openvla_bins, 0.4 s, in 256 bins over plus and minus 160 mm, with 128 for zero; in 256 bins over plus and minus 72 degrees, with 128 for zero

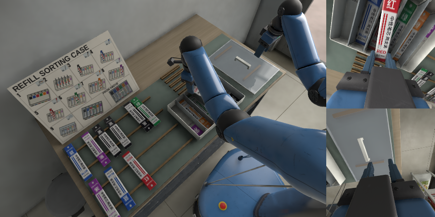R 452 -264 948, -2 42 91, 76 -59 28, 44. L 131 -93 901, 16 54 82, -55 74 -38, 33. Base. Camera 830, -5 -48 -87

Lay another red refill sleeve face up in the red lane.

128 128 128 128 128 128 119 143 116 134 129 140 149 0 128 128 128
